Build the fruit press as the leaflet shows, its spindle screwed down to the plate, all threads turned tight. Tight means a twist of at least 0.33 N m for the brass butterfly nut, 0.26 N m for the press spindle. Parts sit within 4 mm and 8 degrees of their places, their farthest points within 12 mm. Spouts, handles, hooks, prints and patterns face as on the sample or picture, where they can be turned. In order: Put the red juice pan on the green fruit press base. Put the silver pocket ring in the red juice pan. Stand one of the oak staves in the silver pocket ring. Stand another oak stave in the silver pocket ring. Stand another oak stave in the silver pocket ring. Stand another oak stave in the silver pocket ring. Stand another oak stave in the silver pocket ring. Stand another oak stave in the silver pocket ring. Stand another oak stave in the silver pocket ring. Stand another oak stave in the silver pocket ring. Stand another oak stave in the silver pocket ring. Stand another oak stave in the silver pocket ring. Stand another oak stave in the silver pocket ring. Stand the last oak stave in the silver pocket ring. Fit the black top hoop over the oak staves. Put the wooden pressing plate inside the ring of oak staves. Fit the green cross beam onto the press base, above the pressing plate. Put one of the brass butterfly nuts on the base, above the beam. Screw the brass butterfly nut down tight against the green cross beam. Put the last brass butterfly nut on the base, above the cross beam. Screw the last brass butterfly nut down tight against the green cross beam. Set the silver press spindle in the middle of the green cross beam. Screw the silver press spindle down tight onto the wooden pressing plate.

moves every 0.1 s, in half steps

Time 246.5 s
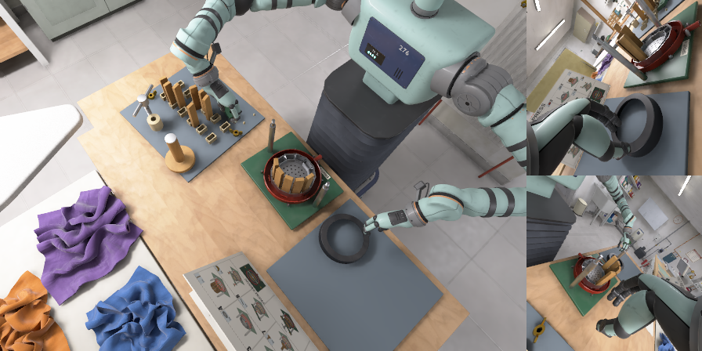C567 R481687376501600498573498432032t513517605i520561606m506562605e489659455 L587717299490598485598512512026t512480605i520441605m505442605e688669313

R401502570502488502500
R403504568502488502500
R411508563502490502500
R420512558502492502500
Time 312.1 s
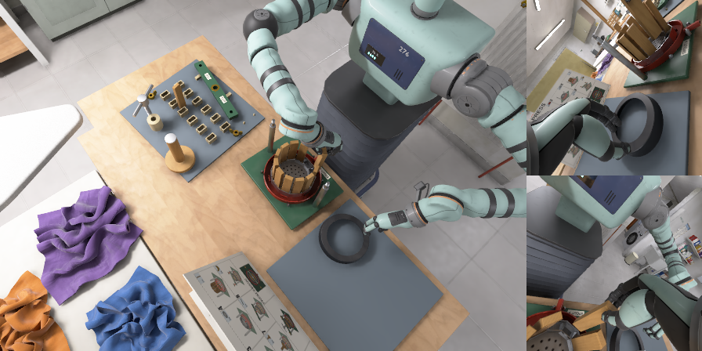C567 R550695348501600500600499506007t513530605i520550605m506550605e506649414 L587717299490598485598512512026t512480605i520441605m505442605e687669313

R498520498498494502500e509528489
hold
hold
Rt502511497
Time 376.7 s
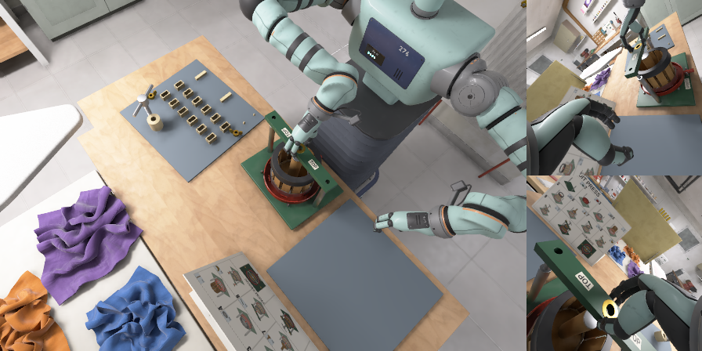C567 R532687347499600498420498440029t514518604i520560605m504559606e504634420 L582680292499600500600501492040t513487604i520434605m505434605e674656304

hold
hold
R503480506
R502476504
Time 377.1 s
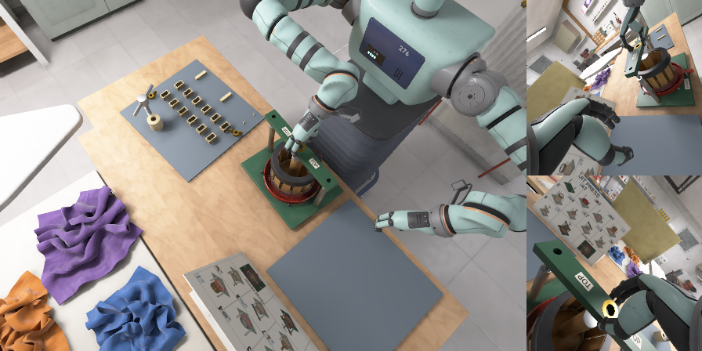C567 R532685347499600498420498440029t513518604i520560605m504559606e504633420 L582680292499600500600501492040t513487604i520434605m505434605e674656304

R500476504
R500476504
hold
Rt503541480i498477492m500479490
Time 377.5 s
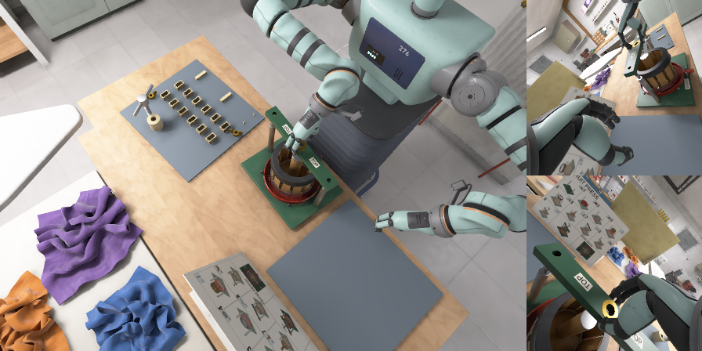C567 R532683347499600498420498440029t513518604i520560605m504559606e504632420 L582680292499600500600501492040t513487604i520434605m505434605e674656304

R500488504
hold
hold
hold
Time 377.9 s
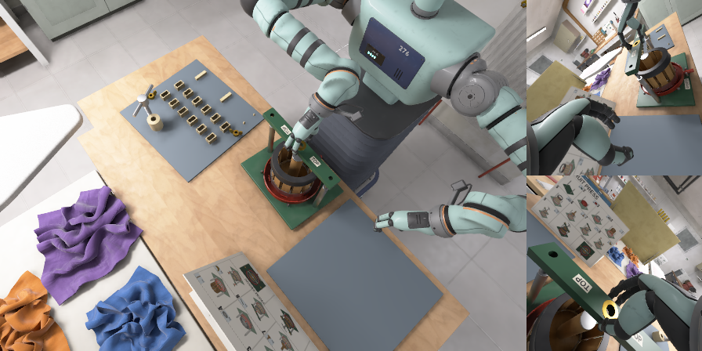C567 R532683347499600498420498440028t511518604i522559605m503559606e504632421 L582680292499600500600501492040t513487604i520434605m505434605e674656304

hold
hold
hold
R502490504500502500500
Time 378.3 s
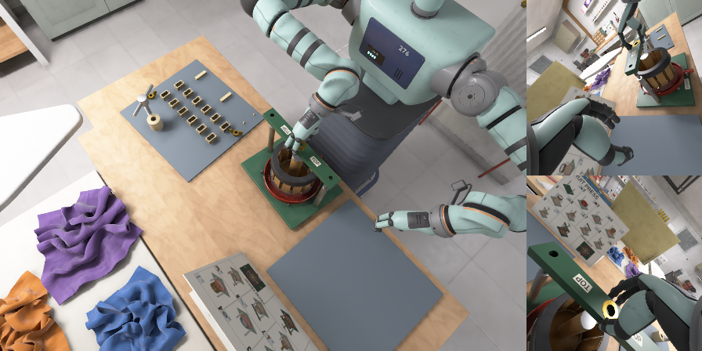C567 R532683347499600498420498441028t511518604i522559605m503559606e504632421 L582680292499600500600501492040t513487604i520434605m505434605e674656304

hold
R502490504498502500500
hold
R503490506
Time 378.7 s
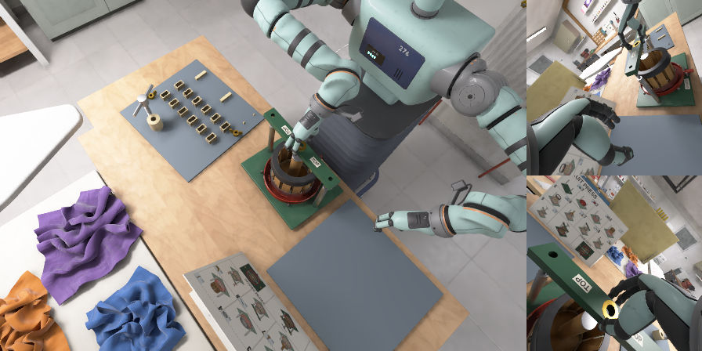C567 R532684347499600497419498442028t511518604i522559605m503559606e505631420 L582680292499600500600501492040t513487604i520434605m505434605e674656304

R503490506500502500500
R500490504
R500490504498502500500
R502490504
